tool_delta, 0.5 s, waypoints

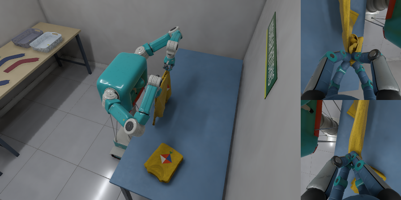R -5 981 909, 0 93 37, 55 31 -78, 0, tips 0 -2 123, 6 0 128, 0 10 129, -5 0 128. L 97 976 1171, -10 99 5, -92 -7 -39, 5, tips 0 10 119, 6 0 119, 0 -9 119, -7 0 119. Base. Camera 1383, -3 75 66, 100 4 0

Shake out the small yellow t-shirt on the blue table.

R517576577494504501500t500530473i449500448m500444447r551500448 L551449571505506500495t500479484i471500473m500530474r530500471 B500500500
